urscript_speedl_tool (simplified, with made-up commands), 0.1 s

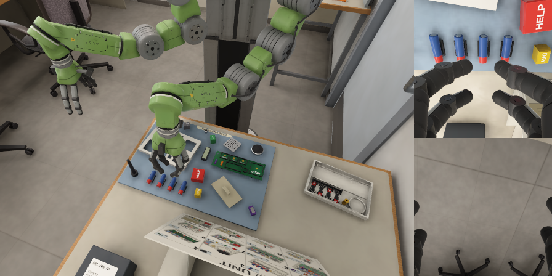R -470 633 671, 0 100 0, -8 0 -100, 126, tips 18 -74 147, 18 74 147, -18 74 147, -18 -74 147. L -121 668 385, -8 98 -20, 94 0 -35, 22, tips 18 19 146, 18 -19 146, -18 -19 146, -18 19 146. Base. Camera 1579, 0 80 60, 100 0 0

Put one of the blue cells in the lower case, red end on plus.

right: speedl(in_tool([0.000, 0.000, 0.000, 0.00, 0.00, 0.00]), a=5)
right: rq_move(0)
right: set_thumb([0.000, 0.000, 0.000])
right: set_index([0.000, 0.000, 0.000])
right: set_middle([0.000, 0.000, 0.000])
right: set_ring([0.000, 0.000, 0.000])
left: speedl(in_tool([-0.011, -0.004, 0.160, -0.03, -0.71, -0.02]), a=5)
left: rq_move(214)
left: set_thumb([0.000, -0.029, -0.005])
left: set_index([0.000, 0.058, -0.006])
left: set_middle([0.000, 0.058, -0.006])
left: set_ring([0.000, -0.058, -0.006])
set_base([0.000, 0.000, 0.00])
